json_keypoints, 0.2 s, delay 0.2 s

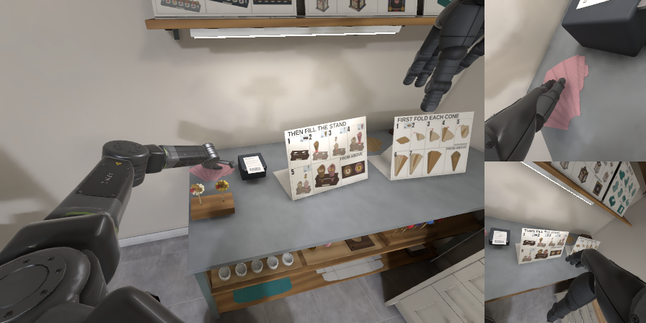R 431 -65 551, 0 0 -100, 100 0 0, 96, tips 15 -12 123, 21 106 124, 4 106 125, -13 107 122, -28 104 102. L 548 478 2, -26 17 -95, -90 -41 17, 31, tips 55 -104 74, 25 -145 95, 2 -156 99, -17 -145 98, -39 -121 88. Base. Head 28 40. Camera 65 40 638, 68 36 -64, 47 -88 0
{"right": {"points": [430.2, -65.5, 670.6, 372.6, -65.2, 550.4, 488.5, -65.2, 550.7], "thumb": [14.9, -12.0, 123.1], "index": [21.1, 105.6, 124.2], "middle": [3.9, 106.3, 125.3], "ring": [-12.5, 106.7, 121.6], "little": [-28.1, 104.4, 102.2]}, "left": {"points": [578.9, 457.7, 116.4, 524.9, 467.8, 6.7, 571.1, 488.8, -2.0], "thumb": [55.4, -103.8, 74.3], "index": [25.3, -145.0, 94.8], "middle": [2.3, -155.6, 99.2], "ring": [-17.4, -144.5, 97.8], "little": [-39.3, -120.9, 87.9]}, "base": [0.0, 0.0, 0.000], "head": [0.486, 0.693]}

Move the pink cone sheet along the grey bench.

{"right": {"points": [432.2, -65.0, 670.0, 374.4, -64.6, 549.9, 490.4, -64.6, 550.1]}, "left": {"points": [568.4, 471.7, 116.3, 512.6, 481.5, 7.8, 555.8, 501.1, -1.8], "thumb": [55.1, -104.0, 75.2], "index": [28.4, -142.1, 98.8], "middle": [6.3, -151.5, 104.3], "ring": [-17.3, -144.6, 97.6], "little": [-40.3, -122.9, 85.1]}, "base": [0.1, -0.1, 0.000], "head": [0.483, 0.692]}
